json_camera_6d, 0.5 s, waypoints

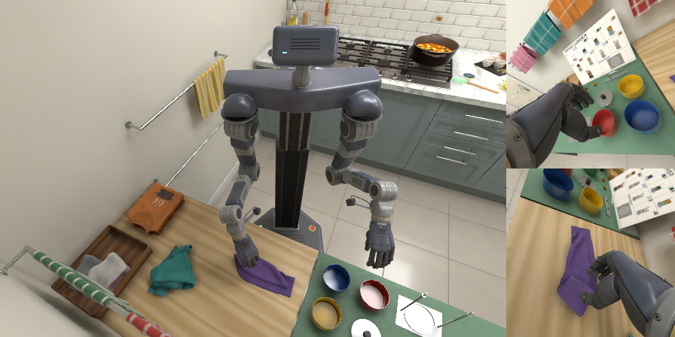R -15 358 1064, -4 56 83, 55 70 -45, 38, tips 15 21 124, 21 73 126, 4 73 125, -12 74 122, -28 76 109. L 407 306 897, 2 78 62, 16 -61 77, 47, tips 15 -16 125, 21 -78 125, 4 -78 125, -13 -78 122, -28 -80 109. Base. Camera 1899, -6 -66 -75
{"right": {"position": [-0.015, 0.358, 1.064], "rotation": [0.831, -0.442, 0.337, 0.555, 0.700, -0.450], "gripper": 0.038, "thumb": [0.015, 0.021, 0.124], "index": [0.021, 0.073, 0.126], "middle": [0.004, 0.073, 0.125], "ring": [-0.012, 0.074, 0.122], "little": [-0.028, 0.076, 0.109]}, "left": {"position": [0.407, 0.306, 0.897], "rotation": [-0.987, -0.081, 0.139, 0.159, -0.615, 0.772], "gripper": 0.047, "thumb": [0.015, -0.016, 0.125], "index": [0.021, -0.078, 0.125], "middle": [0.004, -0.078, 0.125], "ring": [-0.013, -0.078, 0.122], "little": [-0.028, -0.080, 0.109]}, "base": [0.000, 0.000, 0.000]}

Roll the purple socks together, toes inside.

{"right": {"position": [-0.037, 0.344, 1.094], "rotation": [0.919, -0.326, 0.221, 0.360, 0.468, -0.807], "gripper": 0.041, "thumb": [0.015, 0.018, 0.124], "index": [0.021, 0.075, 0.126], "middle": [0.004, 0.075, 0.125], "ring": [-0.012, 0.076, 0.122], "little": [-0.028, 0.078, 0.109]}, "left": {"position": [0.407, 0.305, 0.897], "rotation": [-0.987, -0.081, 0.138, 0.159, -0.614, 0.774], "gripper": 0.047, "thumb": [0.015, -0.015, 0.124], "index": [0.021, -0.078, 0.125], "middle": [0.004, -0.078, 0.125], "ring": [-0.012, -0.078, 0.121], "little": [-0.028, -0.080, 0.109]}, "base": [0.000, 0.000, 0.000]}
